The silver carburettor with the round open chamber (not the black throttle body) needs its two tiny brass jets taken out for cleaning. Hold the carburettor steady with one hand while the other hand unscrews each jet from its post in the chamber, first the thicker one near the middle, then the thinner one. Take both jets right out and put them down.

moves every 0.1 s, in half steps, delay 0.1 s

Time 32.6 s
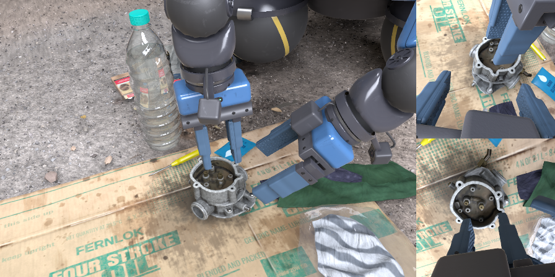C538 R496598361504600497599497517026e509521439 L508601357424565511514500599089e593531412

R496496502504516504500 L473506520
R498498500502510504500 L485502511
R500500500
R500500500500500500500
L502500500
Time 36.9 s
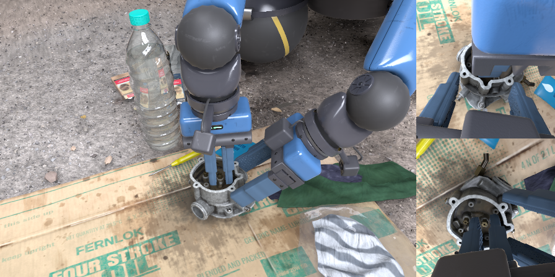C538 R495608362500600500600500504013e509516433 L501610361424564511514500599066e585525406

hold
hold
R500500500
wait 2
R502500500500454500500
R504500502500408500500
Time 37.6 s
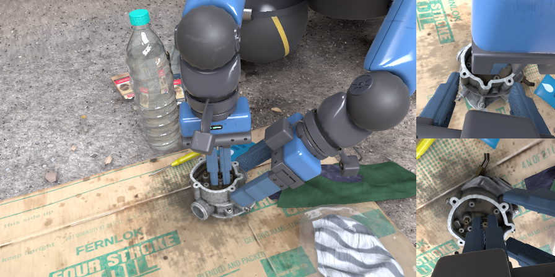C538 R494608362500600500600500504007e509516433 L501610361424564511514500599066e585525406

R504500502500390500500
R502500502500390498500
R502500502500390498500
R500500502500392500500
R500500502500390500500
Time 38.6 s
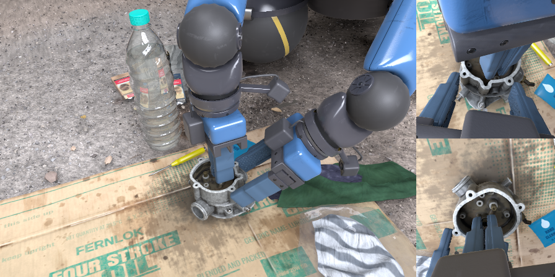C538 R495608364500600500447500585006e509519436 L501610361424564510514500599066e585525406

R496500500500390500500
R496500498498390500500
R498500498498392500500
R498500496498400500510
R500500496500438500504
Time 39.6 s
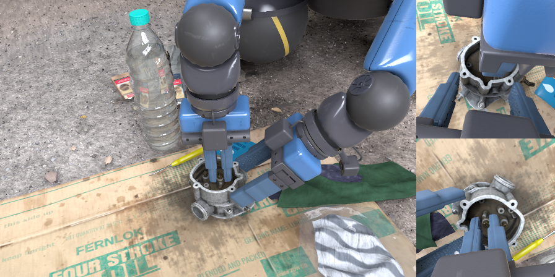C538 R495608363500600500401500513010e509518436 L501610361424564510514500599066e585525406

R502500498500610500500
R502500500500610500500
R502498500500610500500
R502500500500610500500
R500500498500612500500
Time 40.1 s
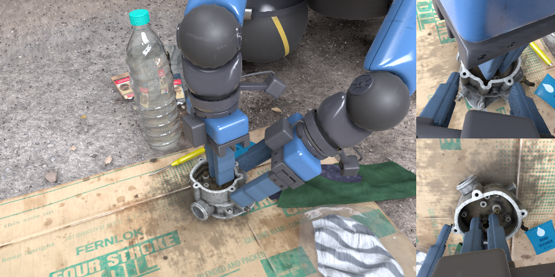C538 R495608363500600500461500592010e509518435 L501610361424564510514500599066e585525406

R500498496500612500500
R498498498500610500500
R498500498500610500500
R500502498500610500500
R500500496498602500489
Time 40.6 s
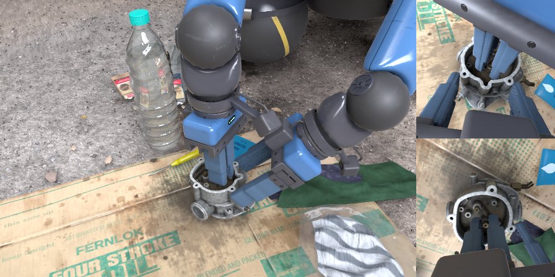C538 R495608363500600501561499579010e509516434 L501610361424564510514500599066e585525406

R500498498500562500500
R500500500500512500500
R500500500500458500500
R502500502500414500500
R502500502500394500500
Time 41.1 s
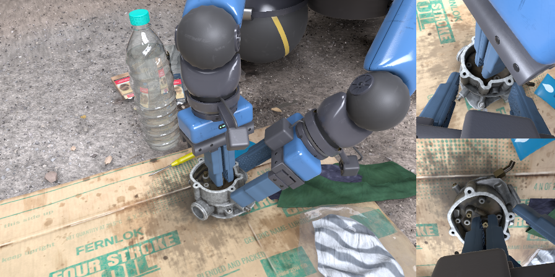C538 R495608362500600500584500554007e509516433 L501610361424564510514500599066e585525406

R502500502500390500500
R500500502500390500500
R500500502500390500500
R500500502498390500500
R498500502498390500500
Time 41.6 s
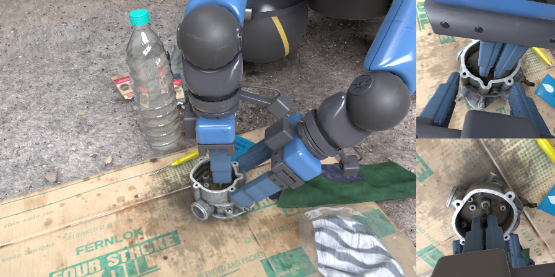C538 R495608363500600501497499600007e509517434 L501610361424564510514500599066e585525406

R498500502500390500500
R498500500500390500500
R498500500500390500500
R498500500500390500500
R498500498500390500500
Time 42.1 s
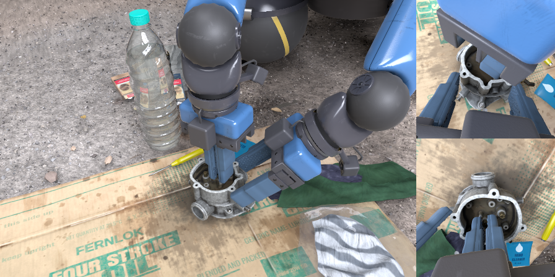C538 R495608364500600501412500548007e509518436 L501610361424564510514500599066e585525406

R498500498500396498510
R498500498498436498504
R500500498498488500500
R502500498500544500500
R504500498500586500500
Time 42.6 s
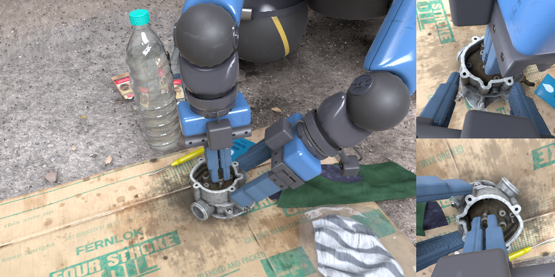C538 R494608364500600500402500482011e509519436 L501610361424564510514500599066e585525406

R502500498500606500500
R502500498500610500500
R502498498500610500500
R502498498500610500500
R502500498500610500500
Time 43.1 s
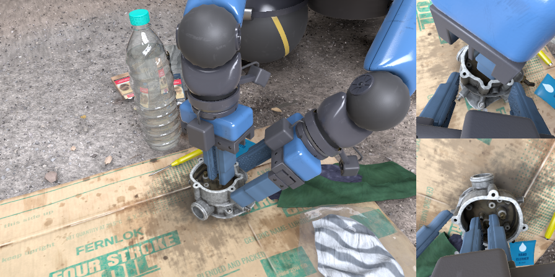C538 R495608363500600500427500569011e509518435 L501610361424564510514500599066e585525406

R502500500500612500500
R500500500500612500500
R500500498500610500500
R498500496500610500500
R498500498500610500500
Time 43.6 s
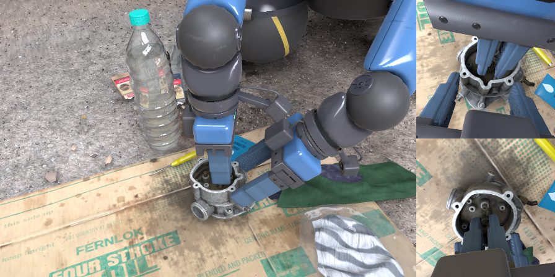C538 R495608363500600500523500597011e509517434 L501610361424564510514500599066e585525406

R500498498500610502500
R500498498500602502489
R500500498498562500500
hold
R500500500500502500500
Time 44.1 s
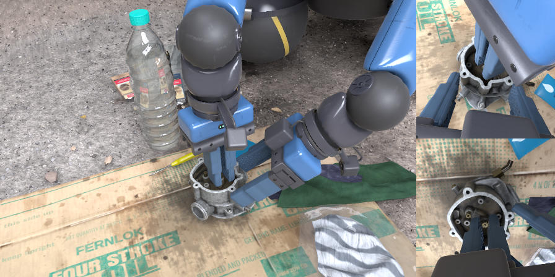C538 R495608362500600500591500542011e509517434 L501610361424564510514500599066e585525406

hold
hold
hold
hold
R502498500500454500500
R502498500500410500500
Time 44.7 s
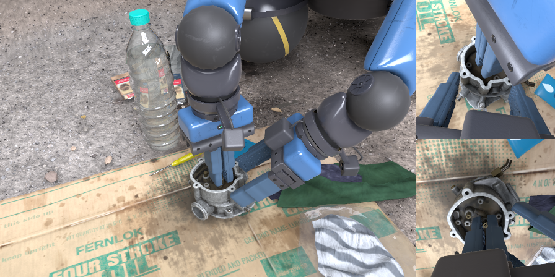C538 R495608362500600500589500546007e509516433 L501610361424564510514500599066e585525406

R502498502500394500500
R502498502500392500500
R502498502500388500500
R500498502500390500500
R500498502500390500500
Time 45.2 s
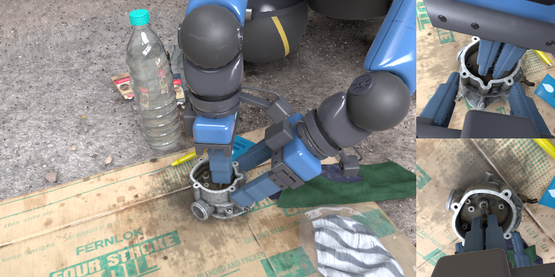C538 R495608363500600500507500600007e509517435 L501610361424564510514500599066e585525406

R500498502500390500500
R498498500500390500500
R498498500500390500500
R498498500500390500500
R498498498500388500500
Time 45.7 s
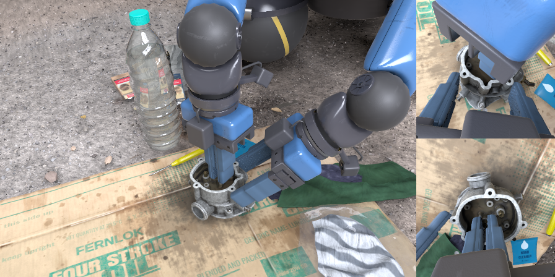C538 R495608364500600500418500557007e509518436 L501610361424564510514500599066e585525406

R498498498500390498500
R498498498500398498510
R500498498498436500504
R500498498498486500500
R502498496500544500500
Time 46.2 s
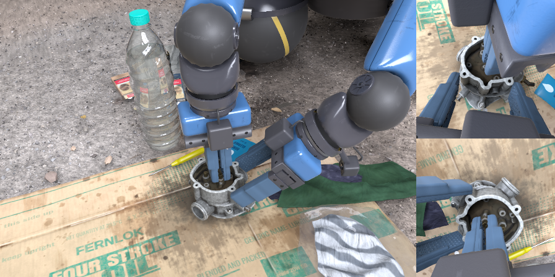C538 R494608364500600500402500480008e509519436 L501610361424564510514500599066e585525406

R502500498500588500500
R502500498500606500500
R502500498500610500500
R502498498500610500500 L500500500
R502500500500610500500
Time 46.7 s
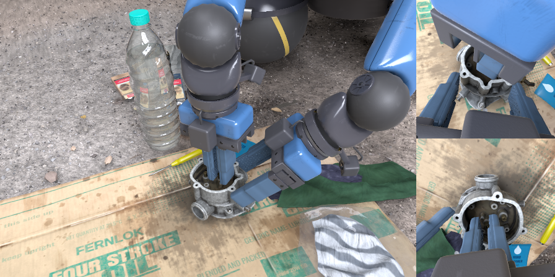C538 R495608363500600500421500561011e509517435 L501610361424564510514500599066e585525406

R504500500500610500500
R504500500500610500500
R500500498500610500500
R498500498500610500500
R498500498500610500500
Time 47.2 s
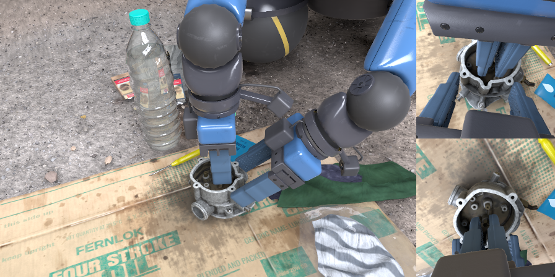C538 R495608363500600501523499597011e509517434 L501610361424564510514500599066e585525406

R498500498498612500500
R498498498498612500500
R500500498500602500489
R500500498500562500500
R500498498500512500500
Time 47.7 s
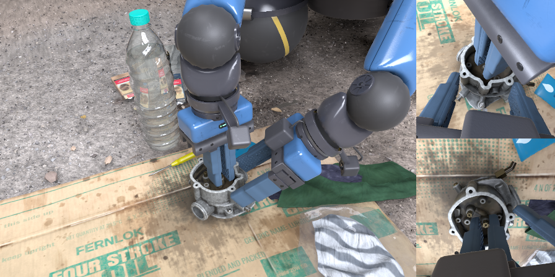C538 R495608362500600500589500545011e509516434 L501610361424564510514500599066e585525406

R502500500500456500500
R502500502500414500500
R502500504500396500500
R500500504500390500500
R500500502500390500500
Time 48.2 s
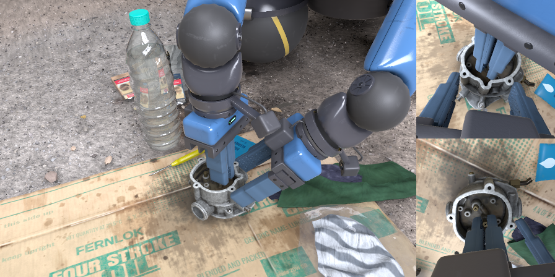C538 R495608362500600500547500588006e509517434 L501610361424564510514500599066e585525406

R498500502500390500500
R498500502500390502500
R498500502498390502500
R498500500498388500500
R496500500500390500500
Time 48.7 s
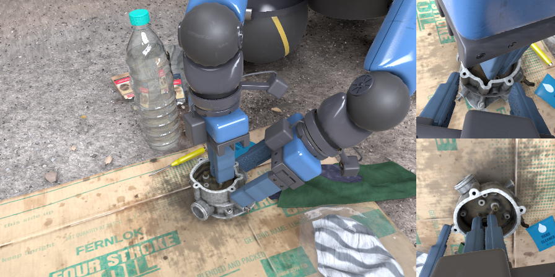C538 R495608364500600500439500579006e509519436 L501610361424564510514500599066e585525406

R496500498500390500500
R496500498500390500500
R496500498498390500500
R498500496498398500510
R500500496498438500504
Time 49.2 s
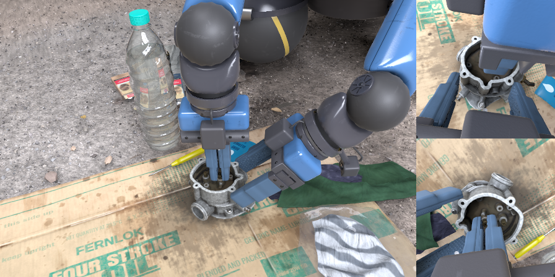C538 R494608364500600500400500498006e509519436 L501610361424564510514500599066e585525406

R500500496500486500500
R502500498500542500500
R502500498498586500500
R502500498500606500500
R502500498500610500500
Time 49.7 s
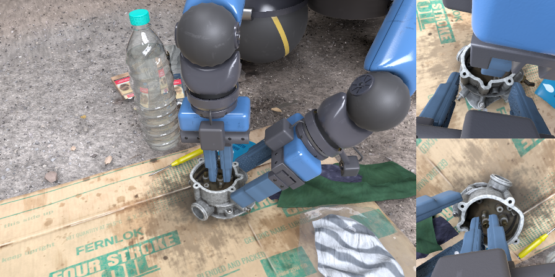C538 R495608363500600500406500534010e509518435 L501610361424565510514500599066e585525406

R502500498500610500500
R502500500500610500500
R502498498500610500500
R502500500500610500500
R500498498500612500500
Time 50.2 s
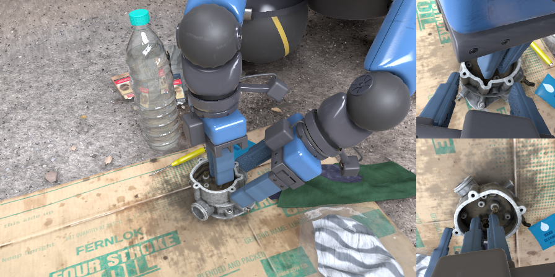C538 R495608363500600500481500598010e509517435 L501610361424564510514500599066e585525406

R500500498500612500500
R498500498500610500500
R498500498500610500500
R500498496500610500500
R500500496500602500489
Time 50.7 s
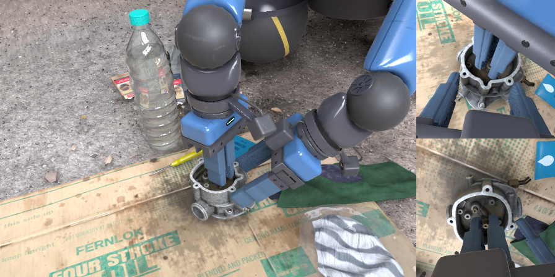C538 R495608362500600500576500565010e509516433 L501610361424564510514500599066e585525406

R500500498500562500500
R500500500500514502500
R500498502500458502500
R502498502500414500500
R502498502500394498500
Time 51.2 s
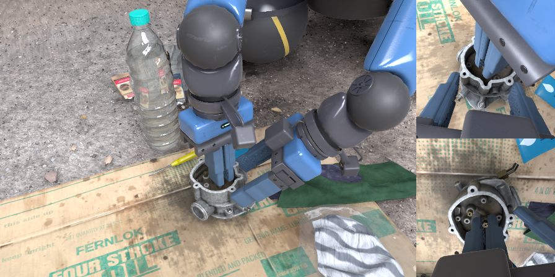C538 R495608362500600500579500562007e509516433 L501610361424564510514500599066e585525406

R502498502500390500500
R500500502500390500500
R500500502500390500500
R500500502500390500500
R498500502500388500500
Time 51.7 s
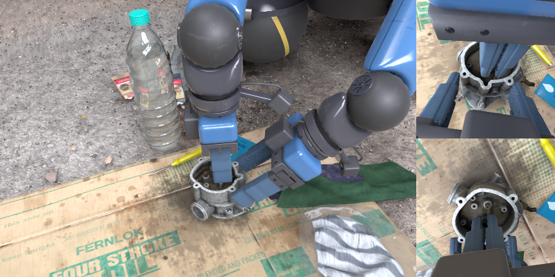C538 R495608363500600500477500597007e509518435 L501610361424564510514500599066e585525406

R498500502500390500500
R498500500500390500500
R498500500500390500500
R498500500500390498500
R498500498500390498500
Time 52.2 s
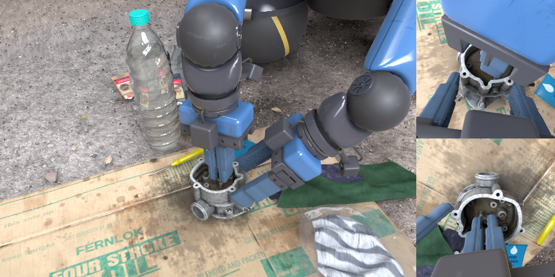C538 R495608364500600501408499538007e509518436 L501610361424564510514500599066e585525406

R498500498498396500510
R498500498498436500504
hold
hold
hold
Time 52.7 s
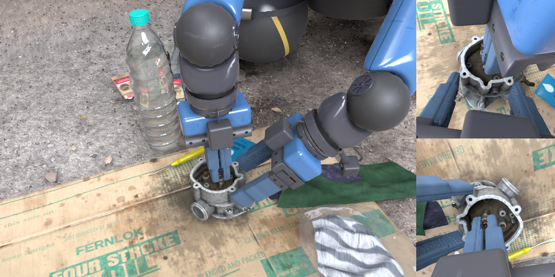C538 R494608363500600500402500480011e509518436 L501610361424564510514500599066e585525406

hold
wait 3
R500498502500546500500
R500496502500592500500
R502496500500608500500
R502498498500608500500
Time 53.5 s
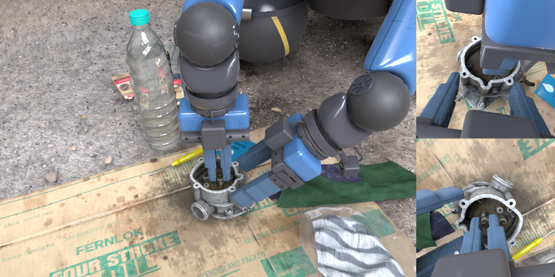C538 R494608364500600500401500514010e509519436 L501610361424564510514500599066e585525406

R502500498500610500500
R502500500500612500500
R502500500500610500500
R502500498500610500500
R500498498500610500500
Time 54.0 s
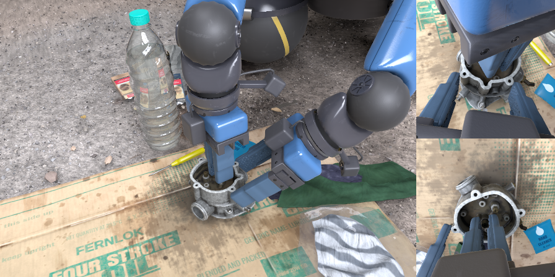C538 R495608363500600500462500592010e509518436 L501610361424564510514500599066e585525406

R500498498500610500500
R498500498500610500500
R498500496498610500500
R500500496498610500500
R500500498500602500489
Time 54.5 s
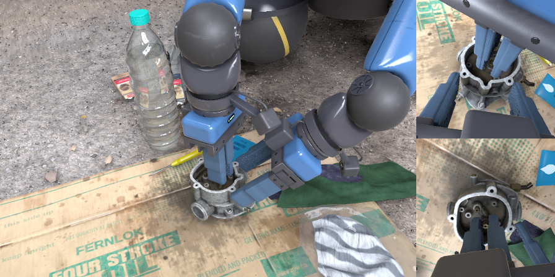C538 R495608363500600500561500580010e509518435 L501610361424564510514500599066e585525406

R500498498500564500500
R500498500500514500500
R500500502500456500500
R502500502500412500500
R502498502500394500500
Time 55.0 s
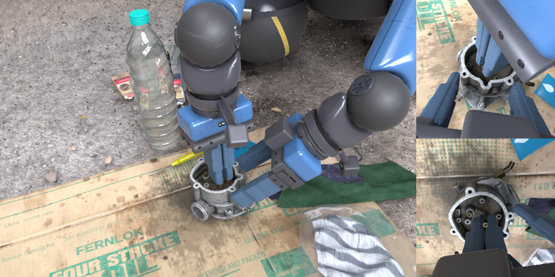C538 R495608362500600500578500562007e509517435 L501610361424564510514500599066e585525406

R502498504500392500500
R500498504500390500500
R500498504502390500500
R500498504502390500500
R498498504500390500500
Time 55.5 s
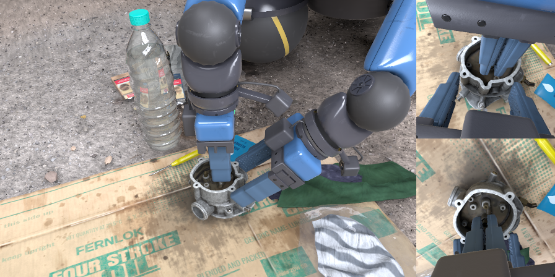C538 R495608363500600500497500600007e509518436 L501610361424564511514500599066e585525406

R498496504500390500500
R498496502500390502500
R498496502500390502500
R496496502502390500500
R496496500502390500500
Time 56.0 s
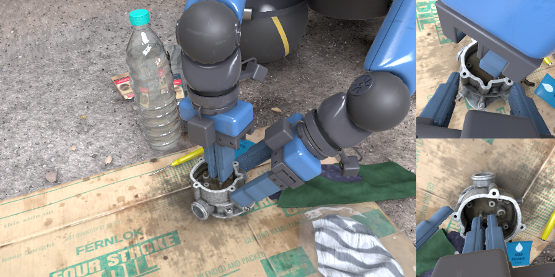C538 R495608364500600499412500548007e509520437 L501610361424564511514500599066e585525406

R496494500500396500500
R498494500500436500500
R498496498500478500500
hold
hold
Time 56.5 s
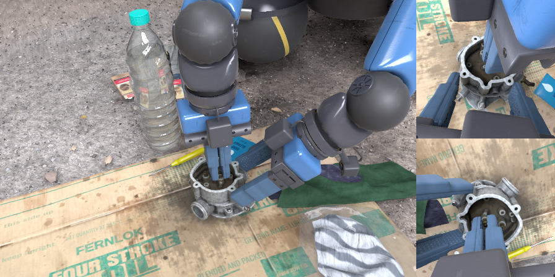C538 R494608364500600500402501479006e509519437 L501610361424564511514500599066e585525406

R500496500500502502510
R498498500500510502504
R500498500500546500500
R500498498500586500500
R502500498500606500500
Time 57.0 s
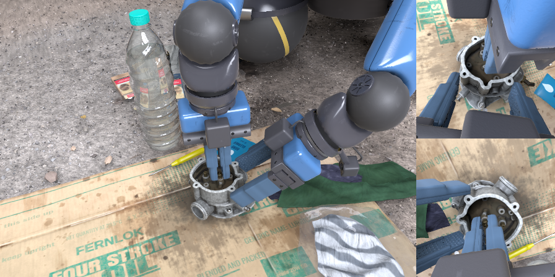C538 R494607364500600500400500503010e509519436 L501610361424564511514500599066e585525406

R502500498500610500500
R502500500500610500500
R502500502500610500500
R504500502500610500500 L500500500
R504500500500610500500
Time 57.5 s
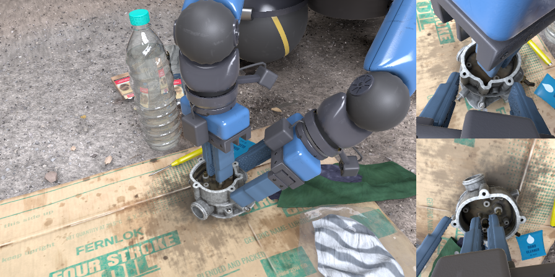C538 R494607363500600500443500582010e509519436 L501610361424564511514500599066e585525406

R500500498500610500500
R498500496500610500500
R498500498500610500500
R498498498500610500500
R498498498500610500500
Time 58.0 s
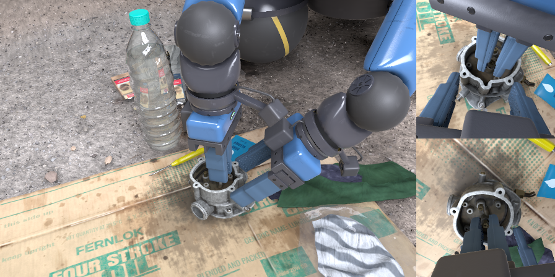C538 R495607363500600500543500590010e509518435 L501610361424564511514500599066e585525406

R500500496500602500489
R500500496500564500500
R500498498500514502500
R500498500498456502500
R502498500498412500500
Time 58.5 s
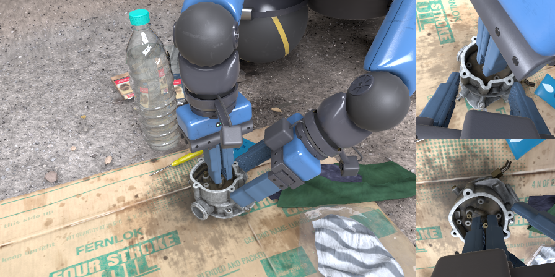C538 R495607363500600501590500544007e509517434 L501610361424564511514500599066e585525406

R502498502500394500500
R502496502500392500500
R502496504500390500500
R500496504502390500500
R500496504502390500500
